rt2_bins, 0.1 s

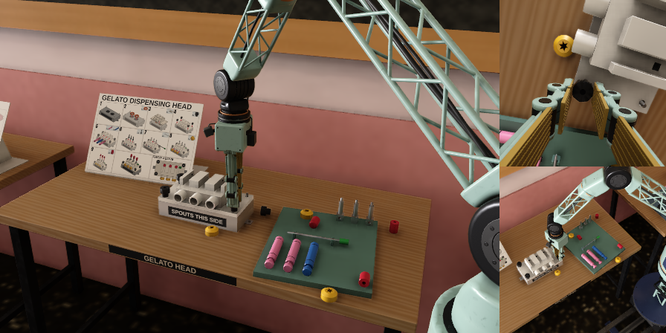R 699 -473 110, -2 0 -100, 15 -99 -1, 29. Base. Camera 206 712 765, 32 -86 -40, -93 -36 2

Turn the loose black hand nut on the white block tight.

0 128 128 128 128 128 98 226 128 128 128
